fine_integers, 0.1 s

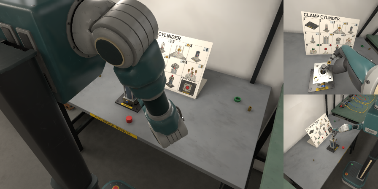R 430 82 193, 19 40 -90, 90 -44 0, 1, tips 14 35 124, 16 58 125, 7 45 63, -10 42 56, -22 42 51. Base. Camera -219 -387 771, 61 42 -67, 52 -85 -6
43011,8212,19327,-24125,-15109,-5565,136,1369,3507,12438,1607,5807,12537,667,4478,6316,-992,4218,5610,-2187,4199,5089,0,0,0

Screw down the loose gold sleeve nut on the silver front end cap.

43053,8396,19284,-24163,-15175,-5476,0,1769,4607,12138,1706,4807,12237,664,4482,6311,-1078,4288,5542,-2153,4201,5077,0,4,-1
